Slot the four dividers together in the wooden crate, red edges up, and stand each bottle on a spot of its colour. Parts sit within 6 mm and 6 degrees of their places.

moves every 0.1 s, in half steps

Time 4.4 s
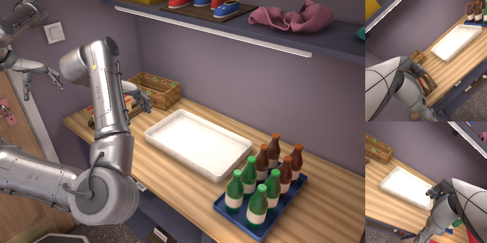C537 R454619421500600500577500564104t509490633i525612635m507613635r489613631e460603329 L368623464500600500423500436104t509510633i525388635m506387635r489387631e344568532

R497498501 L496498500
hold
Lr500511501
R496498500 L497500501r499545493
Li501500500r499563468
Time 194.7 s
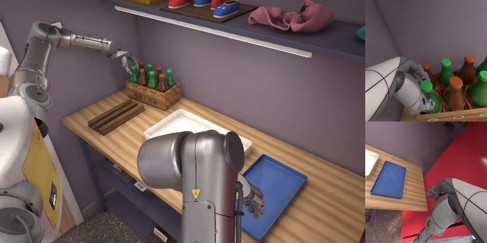C537 R518619330500600500594500535104t509490633i525612635m507613635r489613631e494603241 L425667599538592489467503406040t514478634i526421635m507421635r489456570e360587508

hold
hold
L501474497
L498448494t500501500i500499500m500498500
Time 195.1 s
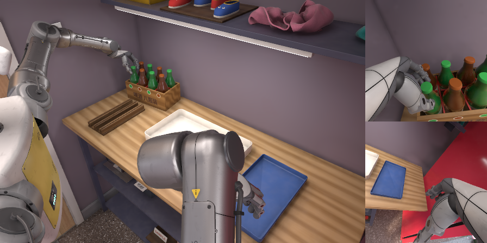C537 R518619330500600500594500535104t509490633i525612635m507613635r489613631e494603241 L426666599538592489466502406040t514478634i526421635m507421635r489456571e360587508

L493422483t499505500i500495500m500495500
L483416465t499508500i500492500m500491500
L471432437t498510500i500490500m500490500
L461458411t498511500i500489500m500489500e426440452
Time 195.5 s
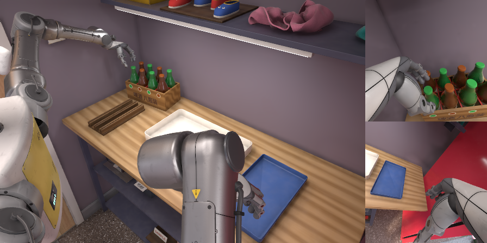C537 R518619330500600500594500535104t509490633i525612635m507613635r489613631e494603241 L423651593538592489467503406055t513485634i526413635m507413635r489456571e350577503

L458476396t498511500i500489500m500489500e425440444
L458478393t498511500i500489500m500489500
L458480396t498511500i500489500m500489500
L461482401t498511500i499490500m500489500
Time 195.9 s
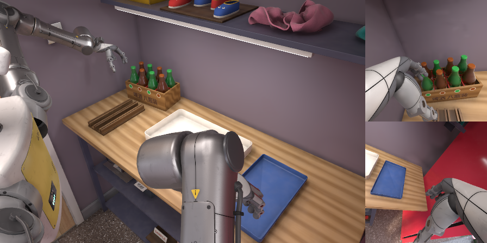C537 R518619330500600500594500535104t509490633i525612635m507613635r489613631e494603242 L413646570538592490467503406087t510501634i526397636m507397636r489456571e336563490

L471486416t498511499i500489500m500489500
L480492436i500494500m500492500
L491498465i500496500
L495502486
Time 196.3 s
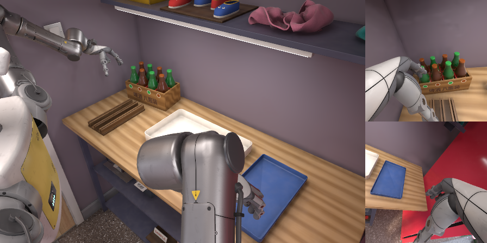C537 R518619330500600500594500535104t509490633i525612635m507613635r489613631e494603242 L410644559538592490467503406104t509509633i526388635m507388636r489456571e330558482

Lt500501500
hold
hold
hold
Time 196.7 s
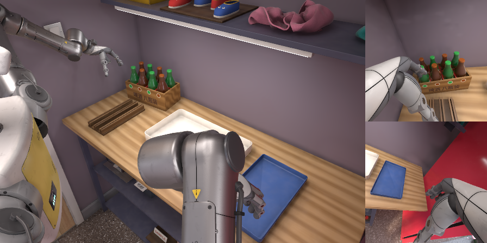C537 R518619330500600500594500535104t509490633i525612635m507613635r489613631e494603242 L410644559538592489466503406104t509510633i526390636m507387636r489456571e330557482

hold
L496496498
hold
hold
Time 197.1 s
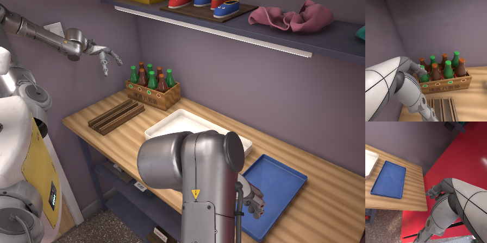C537 R518619330500600500594500535104t509490633i525612635m507613635r489613631e494603242 L409644559538592489467503406104t509510633i526390636m507387636r489456571e330557482

L499498498
hold
hold
hold
